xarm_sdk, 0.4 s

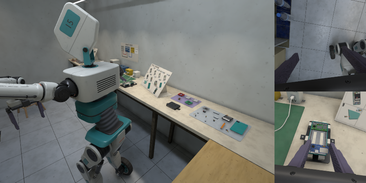R 297 -664 893, -23 -73 -65, -95 31 0, 54. L 288 328 914, 0 0 -100, 0 -100 0, 128. Base. Camera -617 567 1446, 46 -78 -42, -86 -51 2
right.set_servo_cartesian([297.1, -664.2, 893.0, -179.9, -49.7, -108.1])
right.set_gripper_position(358)
left.set_servo_cartesian([288.4, 327.9, 914.0, 180.0, 0.0, 0.0])
left.set_gripper_position(850)
base.move(0.0, 0.0, 0.0)

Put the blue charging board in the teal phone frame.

right.set_servo_cartesian([293.4, -676.9, 863.1, -179.6, -50.1, -107.8])
right.set_gripper_position(340)
base.move(0.0, 0.1, 0.0)
